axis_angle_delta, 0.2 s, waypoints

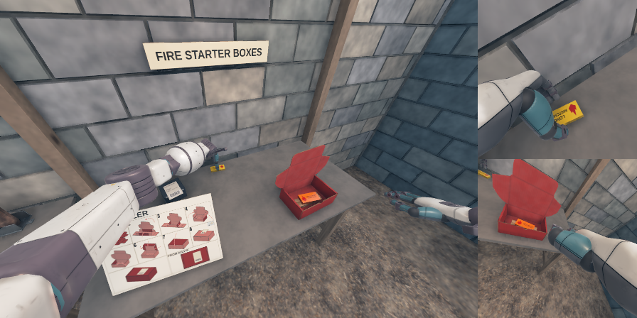R 474 -567 1019, 0 1 -100, 100 6 0, 51, tips 76 112 85, 38 177 120, 6 189 125. L 960 245 834, 4 -13 -99, -93 -36 0, 68, tips 22 -14 153, 30 -102 155, 6 -103 155. Base. Camera 126 8 1553, 78 7 -62, 10 -100 0

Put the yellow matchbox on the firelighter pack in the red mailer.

right position: -0.1 0.0 0.1; rotation: 0.55 -0.83 -0.07 0.1; gripper: 5.1; thumb: 0.0 0.0 0.0; index: 0.0 0.0 0.0; middle: 0.1 0.0 0.1
left position: 0.5 -0.3 -3.9; rotation: 0.32 -0.44 0.84 0.7; gripper: 6.4; thumb: 0.0 -0.1 0.0; index: 0.0 0.2 0.0; middle: 0.0 0.1 0.0
base: 0.0 0.0 0.0
